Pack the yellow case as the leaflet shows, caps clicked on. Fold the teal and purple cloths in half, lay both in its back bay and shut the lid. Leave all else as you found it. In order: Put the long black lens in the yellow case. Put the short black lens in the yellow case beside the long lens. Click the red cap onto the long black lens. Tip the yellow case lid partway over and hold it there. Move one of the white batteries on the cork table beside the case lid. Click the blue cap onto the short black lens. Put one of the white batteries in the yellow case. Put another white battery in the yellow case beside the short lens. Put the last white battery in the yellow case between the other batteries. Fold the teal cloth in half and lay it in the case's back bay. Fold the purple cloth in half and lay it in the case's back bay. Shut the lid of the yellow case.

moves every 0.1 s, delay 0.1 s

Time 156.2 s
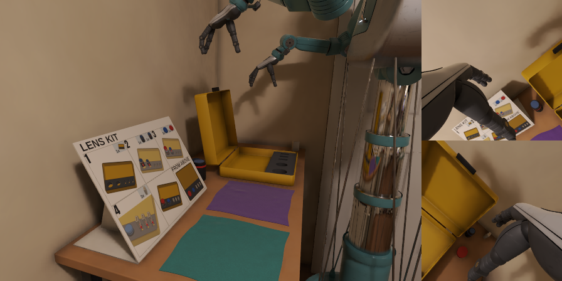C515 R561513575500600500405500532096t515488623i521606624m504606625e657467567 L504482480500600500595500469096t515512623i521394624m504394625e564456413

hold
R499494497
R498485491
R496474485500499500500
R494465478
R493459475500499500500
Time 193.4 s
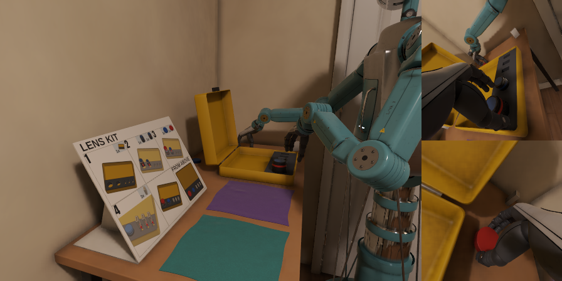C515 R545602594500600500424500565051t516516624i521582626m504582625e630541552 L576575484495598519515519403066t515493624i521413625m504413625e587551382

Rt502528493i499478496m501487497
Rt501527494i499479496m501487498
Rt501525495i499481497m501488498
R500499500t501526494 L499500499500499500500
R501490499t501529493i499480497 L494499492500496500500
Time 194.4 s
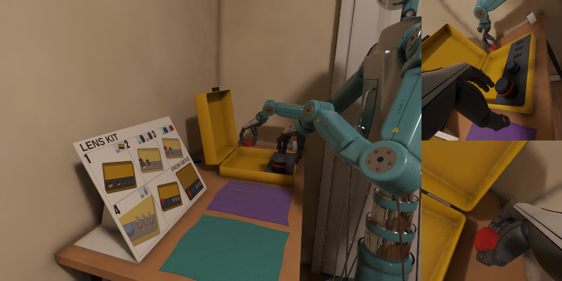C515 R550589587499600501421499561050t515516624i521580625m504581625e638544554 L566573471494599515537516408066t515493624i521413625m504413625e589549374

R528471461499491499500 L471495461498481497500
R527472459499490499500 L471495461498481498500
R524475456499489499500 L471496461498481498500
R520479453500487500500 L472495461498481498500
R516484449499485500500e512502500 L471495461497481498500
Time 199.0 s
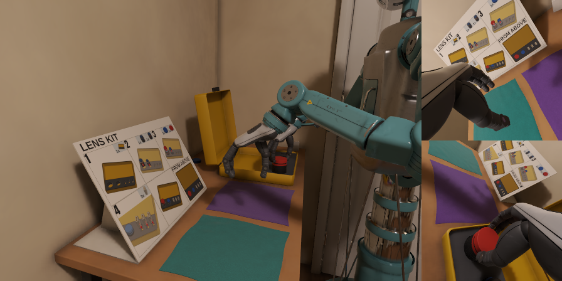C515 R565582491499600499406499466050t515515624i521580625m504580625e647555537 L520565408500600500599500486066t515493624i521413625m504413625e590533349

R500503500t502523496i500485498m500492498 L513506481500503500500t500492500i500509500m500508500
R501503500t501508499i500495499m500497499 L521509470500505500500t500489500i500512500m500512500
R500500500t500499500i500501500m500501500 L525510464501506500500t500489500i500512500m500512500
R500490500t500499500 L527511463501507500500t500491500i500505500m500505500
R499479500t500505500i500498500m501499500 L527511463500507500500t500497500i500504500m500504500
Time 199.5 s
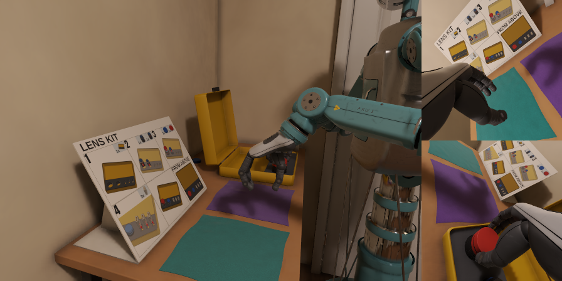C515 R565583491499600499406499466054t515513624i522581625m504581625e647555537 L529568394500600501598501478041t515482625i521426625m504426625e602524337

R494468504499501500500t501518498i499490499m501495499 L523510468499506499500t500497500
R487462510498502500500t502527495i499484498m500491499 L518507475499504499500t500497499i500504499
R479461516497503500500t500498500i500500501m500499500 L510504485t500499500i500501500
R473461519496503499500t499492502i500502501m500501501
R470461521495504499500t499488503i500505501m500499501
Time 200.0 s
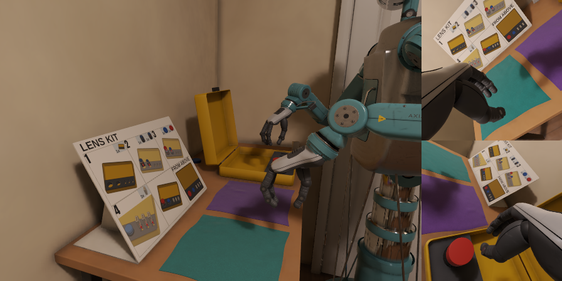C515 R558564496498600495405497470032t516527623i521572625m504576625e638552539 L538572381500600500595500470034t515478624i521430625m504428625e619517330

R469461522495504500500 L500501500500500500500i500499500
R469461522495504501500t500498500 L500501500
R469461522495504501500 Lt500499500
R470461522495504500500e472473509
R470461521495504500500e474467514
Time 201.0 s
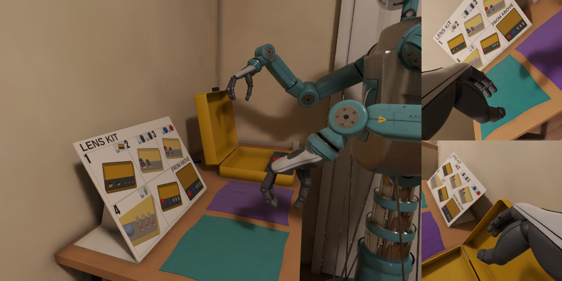C515 R525522519497597477401493485040t515519624i521575626m504574626e607523547 L538572381500600500595500470034t515478625i521428625m504428625e620517330

R466466525495505501500
R465469525495505501500
R465472525495505502500
R470478521495505502500
R477485516497504501500
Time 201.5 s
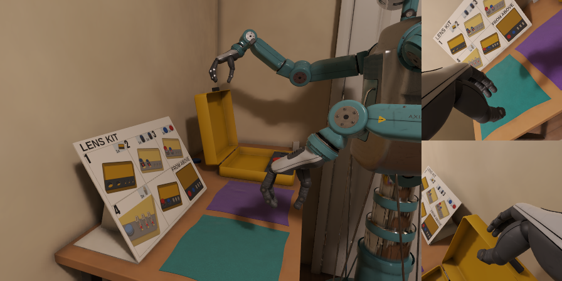C515 R507505532493594467401490494040t515519624i521575626m504574626e597500546 L538572381500600500595500470034t515478625i521428625m504428625e620517330

R487492509499502501500
hold
R499501501
hold
hold
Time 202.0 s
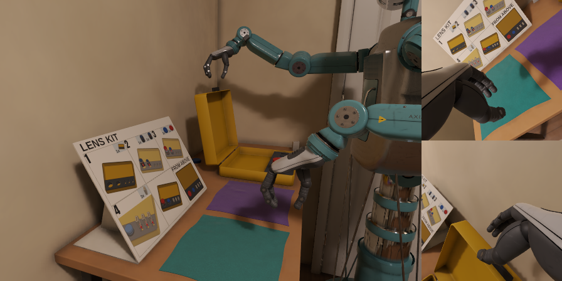C515 R502502535491593466401489497040t515519624i521575626m504574626e595490544 L538572381500600500595500470034t515478625i521428625m504428625e620517330

B502506494
B505517482
B510529468
B514540456
B518549447
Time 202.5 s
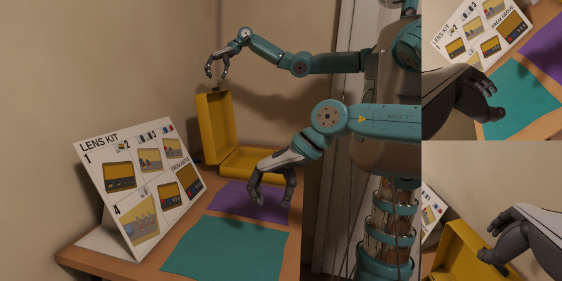C515 R503502539488593467401489506040t515519624i521575626m504574626e595491539 L525572383500600500592500462034t515478625i521428625m504428625e601517324

B520554442
B520556439
B520554440
B518549446
B515541455
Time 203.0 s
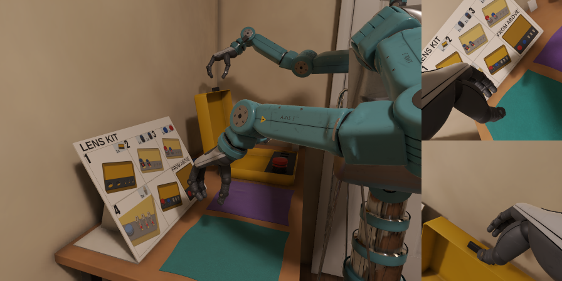C515 R504502547481594470404489527040t515519624i521575626m504574626e595491529 L493572389500600500582500443034t515478625i521428625m504428625e560517317

B511531465
B507519478
B502507492
hold
hold
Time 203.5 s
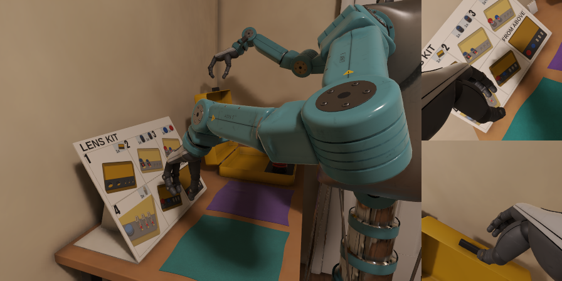C515 R505502551479594472407489535040t515519624i521575626m504574626e594491524 L480572395500600500577500436034t515478625i521428625m504428625e535517317

hold
hold
hold
hold
R499506498
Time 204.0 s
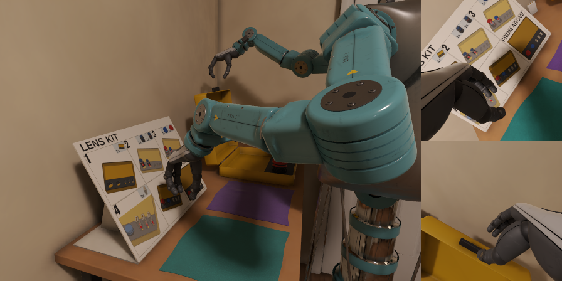C515 R506502551479594472407489535040t515519624i521575626m504574626e594491524 L480572395500600500577500436034t515478625i521428625m504428625e536517317

R497513497
R496517496
R496517495
R496517495
R496517496
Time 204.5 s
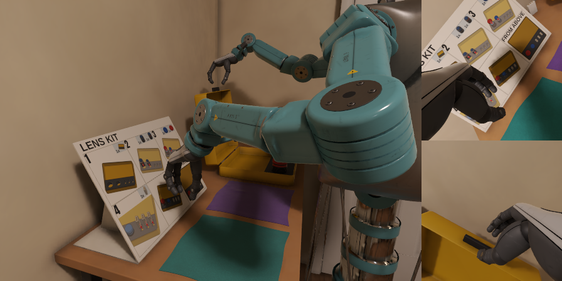C515 R504509549479594472407489535040t515519624i521575626m504574626e594495523 L480572395500600500577500436034t515478625i521428625m504428625e536517317

R496517496
R497515496
R498508498
hold
R500500500
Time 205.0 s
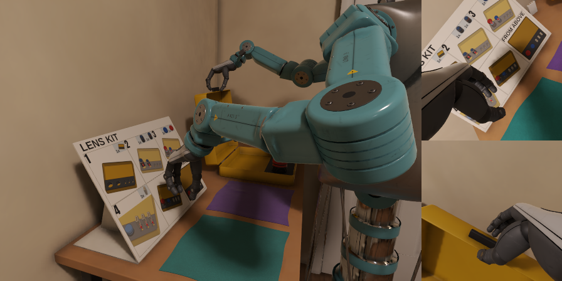C515 R502516547479594472407489535040t515519624i521575626m504574626e594501522 L480572395500600500577500436034t515478625i521428625m504428625e536517317

Rt500503500i500497500m500497500
Rt500505500i500494500m500494500
Rt500505500
Rt500504500i500494500m500494500
Rt500499500i500494500m500494500
Rt500499500i500494500m500494500
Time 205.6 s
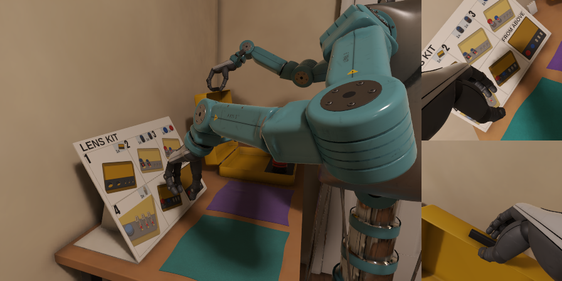C515 R502516547479594472407489535028t515524625i521567626m504567626e594500522 L480572395500600500577500436034t515478625i521428625m504428625e536517317

Ri500494500m500494500
Ri500494500m500494500
Ri500494500m500494500
Ri500494500m500494500
Ri500494500m500494500
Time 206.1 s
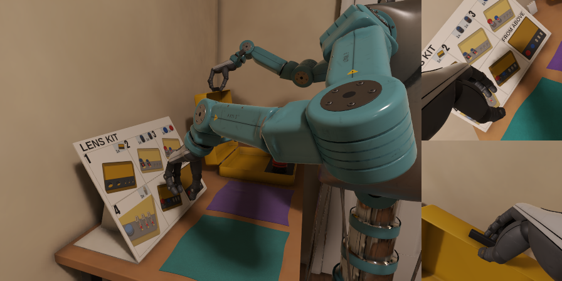C515 R502516547479594472407489535021t515523625i521559626m504558626e594500522 L480572395500600500577500436034t515478625i521428625m504428625e536517317

Ri500498499m500494499
Rt501513498i500492497m500496498
Rt502524494i499486494m500494496
Rt503531489i499481491m501492494
hold
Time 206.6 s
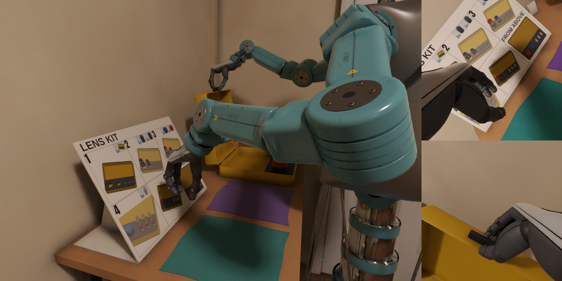C515 R502516547479594472407489535012t516527624i521554625m504553625e594500522 L480572395500600500577500436034t515478625i521428625m504428625e536517317

Rt502530489i500478490m501489495
hold
hold
R510499496501500503500
R522497492502500505500
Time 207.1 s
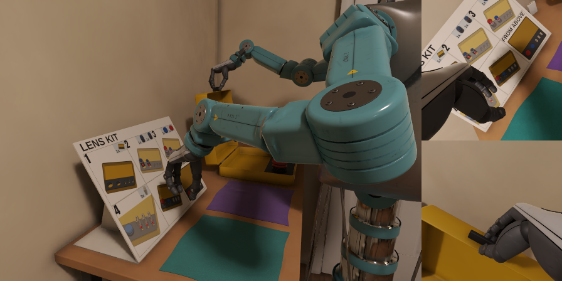C515 R503516547479594472407490535011t516527624i519553625m505552625e594500522 L480572395500600500577500436034t515478625i521428625m504428625e536517317

R533497488502500507500
R539498486503500509500
R542500485503500509500t503531488i500482491
R543502484503499508500
R543505484503499508500
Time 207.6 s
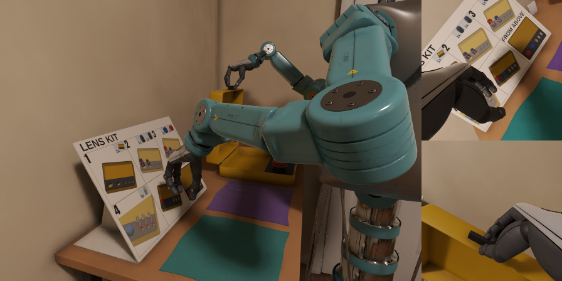C515 R521514540466591477410475535010t516527624i520551625m505551624e610520526 L480572395500600500577500436034t515478625i521428625m504428625e536517317

R542508484503499508500
R542510485502500508500
R541512485502500508500t502528489i499482492m500491496
R540515485503499508500
R540517485503499508500
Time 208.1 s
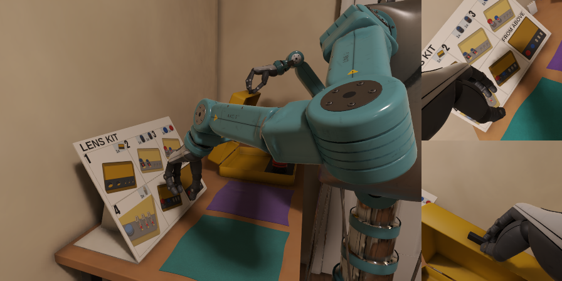C515 R542518532452586482415460533002t516531623i520548624m506549623e632537523 L480572395500600500577500436034t515478625i521428625m504428625e536517317

R539520486503500508500t503529489m499492497
R537522486502500508500
R535523487502499507500
R531523489503499507500
R524519492502500506500t504531487i498485492m500494497
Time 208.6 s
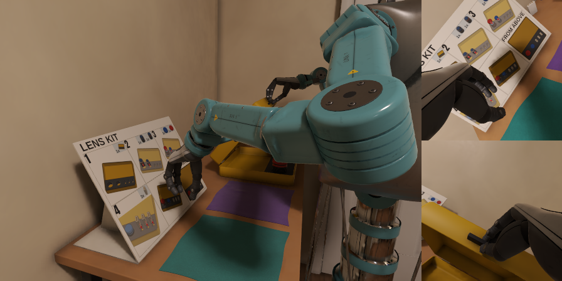C515 R562528525440579486422446530002t515530624i521546624m505547624e659549508 L480572395500600500577500436034t515478625i521428625m504428625e536517317

R517515494501500504500
R513512496501500503500e516504479
R511510496501500502500
R507506498500500501500
hold
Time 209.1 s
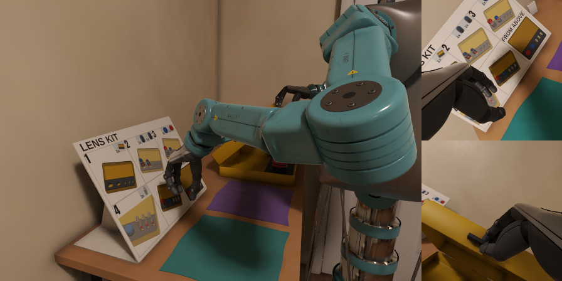C515 R569535522434575489426439528002t515529624i521546624m506547623e672552494 L480572395500600500577500436034t515478625i521428625m504428625e536517317

R500500500
R500500500
hold
R499500500
R498500499500499500500 B500499498
R497500498 B500499496
R496500497500498499500t505532487m499495498 B501499494
R495500497 B501499493
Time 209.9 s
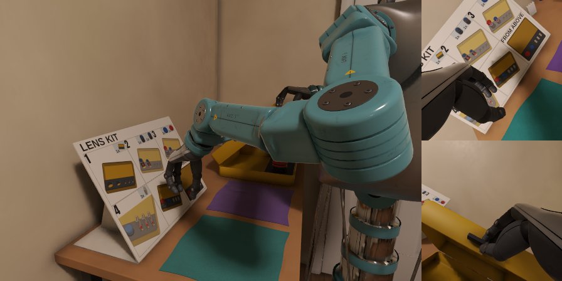C515 R570535522434574489426439528002t515529624i521546624m505547623e673552493 L480572396500600500576500435034t515478625i521428625m504428625e535517318

R494500497499498500500 B501499492
R493500496499498500500 B501499491
R491500495500498500500 B501499489
R490500494500497499500 B501498487
R489500494499497499500 B501498486
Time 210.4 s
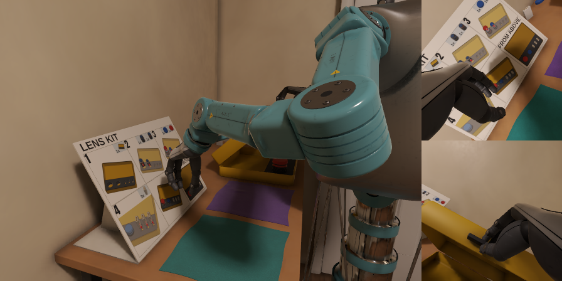C515 R569535522434574489426439528002t515529624i521546624m504547623e673553493 L480572402500600500574500433034t515478625i521428625m504428625e532517321

R489500493499497500500 B501498485
R488500493500497500500 B502498484
R487500492500496500500 B502498483
R486500492500496500500 B502498482
R485500491500496499500 B502497481
